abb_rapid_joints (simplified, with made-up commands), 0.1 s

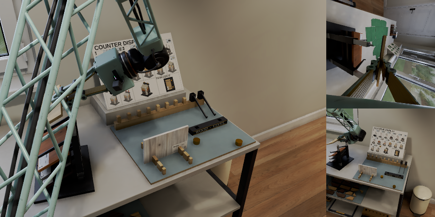R joints 50 30 112 52 85 118, 584 -241 312, 32 84 -44, 9 44 89, 8. Torso joints 43. Base. Camera -311 -94 809, 73 -44 -53, -50 -86 2
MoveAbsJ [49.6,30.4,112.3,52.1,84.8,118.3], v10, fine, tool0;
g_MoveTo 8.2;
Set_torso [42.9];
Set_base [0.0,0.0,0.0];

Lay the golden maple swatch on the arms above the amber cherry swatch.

MoveAbsJ [49.2,33.4,114.3,52.7,81.3,114.7], v300, fine, tool0;
g_MoveTo 0.0;
